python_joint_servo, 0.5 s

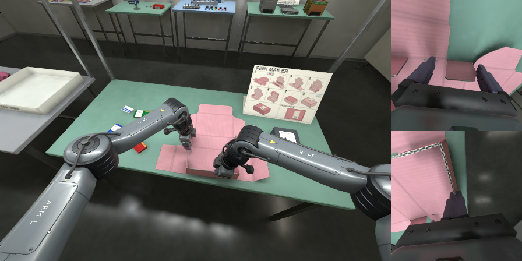R joints 88 24 -102 91 -65 2 66, 509 -52 69, 3 22 -98, -100 -1 -3, 2. L joints 82 12 -94 50 -65 -8 37, 682 106 54, 26 -9 -96, 96 2 26, 94. Torso joints 385. Base. Head 8 52. Camera 235 10 712, 61 8 -79, 14 -99 0
right.servo_j([1.540, 0.418, -1.782, 1.587, -1.136, 0.028, 1.153])
right.gripper.move(0.002)
left.servo_j([1.430, 0.216, -1.645, 0.881, -1.138, -0.133, 0.651])
left.gripper.move(0.094)
torso.move(0.385)
base.move(0.000, 0.000, 0.000)
head.move(0.138, 0.909)

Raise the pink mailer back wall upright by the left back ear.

right.servo_j([1.528, 0.416, -1.789, 1.587, -1.129, 0.009, 1.171])
right.gripper.move(0.001)
left.servo_j([1.523, 0.179, -1.702, 0.853, -1.354, 0.106, 0.685])
left.gripper.move(0.084)
torso.move(0.387)
